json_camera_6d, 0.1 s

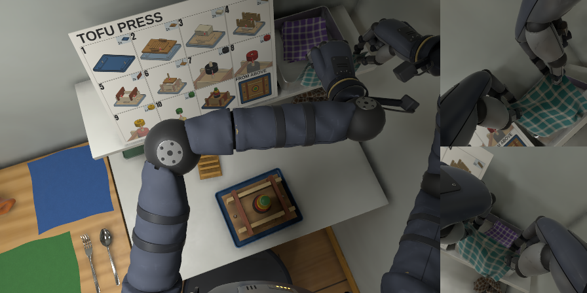R 304 -199 734, -26 16 95, -32 -94 7, 0, tips 15 39 124, 16 54 125, 7 45 64, -11 43 57, -22 41 52. L 221 -179 727, -10 -16 98, 4 99 16, 0, tips 15 -39 124, 17 -55 125, 7 -45 65, -10 -42 58, -22 -41 53. Base. Camera 1180, 1 -30 -96
{"right": {"position": [0.304, -0.199, 0.734], "rotation": [-0.911, 0.290, -0.294, -0.324, -0.943, 0.073], "gripper": 0.000, "thumb": [0.015, 0.039, 0.124], "index": [0.016, 0.054, 0.125], "middle": [0.007, 0.045, 0.064], "ring": [-0.011, 0.043, 0.057], "little": [-0.022, 0.041, 0.052]}, "left": {"position": [0.221, -0.179, 0.727], "rotation": [0.994, -0.060, 0.095, 0.044, 0.986, 0.164], "gripper": 0.000, "thumb": [0.015, -0.039, 0.124], "index": [0.017, -0.055, 0.125], "middle": [0.007, -0.045, 0.065], "ring": [-0.010, -0.042, 0.058], "little": [-0.022, -0.041, 0.053]}, "base": [0.000, 0.000, 0.000]}

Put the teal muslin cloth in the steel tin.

{"right": {"position": [0.304, -0.220, 0.738], "rotation": [-0.912, 0.289, -0.291, -0.322, -0.944, 0.069], "gripper": 0.000, "thumb": [0.015, 0.042, 0.122], "index": [0.016, 0.051, 0.124], "middle": [0.007, 0.044, 0.065], "ring": [-0.010, 0.043, 0.057], "little": [-0.021, 0.041, 0.052]}, "left": {"position": [0.220, -0.202, 0.732], "rotation": [0.994, -0.060, 0.092, 0.043, 0.985, 0.168], "gripper": 0.000, "thumb": [0.016, -0.045, 0.122], "index": [0.017, -0.050, 0.124], "middle": [0.007, -0.044, 0.065], "ring": [-0.010, -0.042, 0.059], "little": [-0.022, -0.041, 0.053]}, "base": [0.000, 0.000, 0.000]}
